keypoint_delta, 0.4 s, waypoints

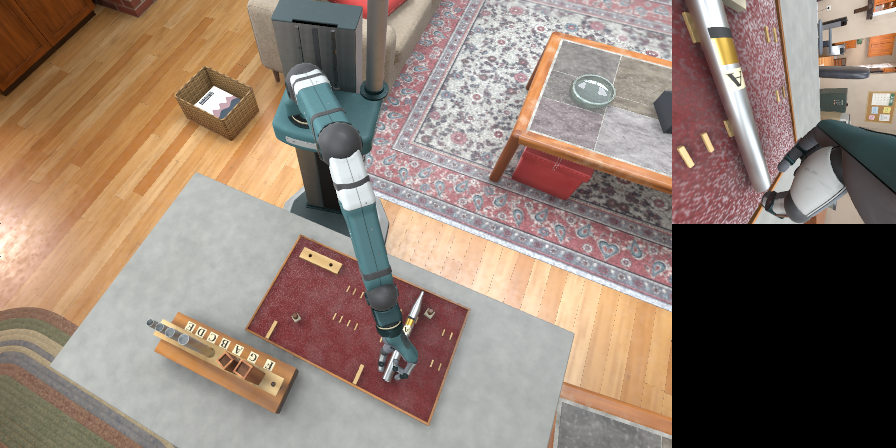R 83 1105 127, -39 75 -54, 89 14 -44, 17, tips 15 24 124, 15 69 125, 7 44 74. Base. Camera 1154, -5 89 45, 100 5 0

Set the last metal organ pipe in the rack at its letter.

R500527501497499502504500497t500500500i500500500m500499499 B500500500
